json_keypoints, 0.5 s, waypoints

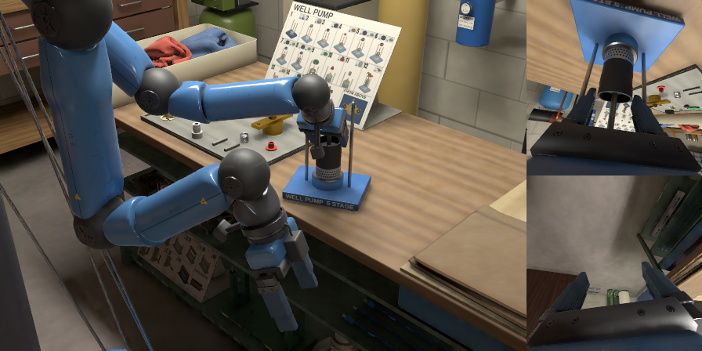R 293 -495 134, 24 -27 -93, 75 66 0, 94. L 634 -53 143, 50 45 -74, -67 74 0, 63. Base. Camera -105 -1170 794, 40 78 -49, 89 -46 -2
{"right": {"points": [264.3, -462.5, 245.3, 250.6, -532.9, 133.5, 335.8, -457.3, 133.5]}, "left": {"points": [574.2, -106.6, 232.0, 606.1, -21.8, 143.0, 661.7, -83.2, 143.0]}, "base": [0.0, 0.0, 0.000]}

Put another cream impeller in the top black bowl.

{"right": {"points": [264.2, -462.4, 245.4, 250.5, -532.8, 133.6, 335.8, -457.2, 133.6]}, "left": {"points": [553.2, -124.3, 262.2, 585.1, -39.5, 173.3, 640.7, -100.9, 173.2]}}
